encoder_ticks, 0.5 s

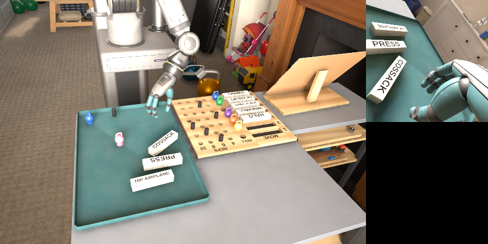R joints -4 37 23 118 107 -55 -33, 439 55 88, 3 -1 -100, 42 -91 2, 36, tips 12 15 105, 18 63 106, 3 64 106. Torso joints 515. Base. Camera 1096 -95 548, -76 26 -60, 29 96 5
2005,2469,2307,3393,3263,1422,1676,36,12,15,105,18,63,106,3,64,106,515,0,0,2048

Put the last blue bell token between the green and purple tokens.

2206,2408,2210,3469,3444,1434,1748,36,12,15,105,18,63,106,3,64,106,515,0,0,2048
